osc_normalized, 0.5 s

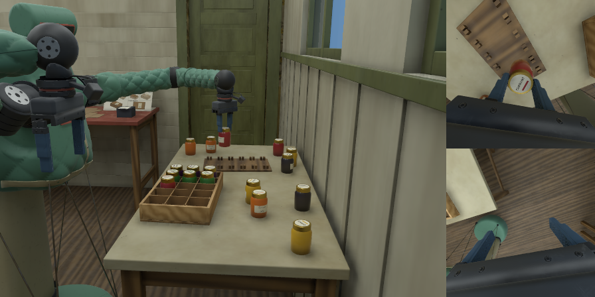R 484 -625 314, 0 0 -100, 0 -100 0, 110. L 677 321 178, 0 0 -100, -63 -78 0, 46. Base. Camera 893 -1302 526, -13 96 -26, 99 14 0

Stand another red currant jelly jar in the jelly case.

[0.000, 0.000, 0.000, 0.000, 0.000, 0.000, -1.00, -0.140, -0.750, 0.000, 0.000, 0.000, 0.000, 0.35, 0.000, 0.000, 0.000]
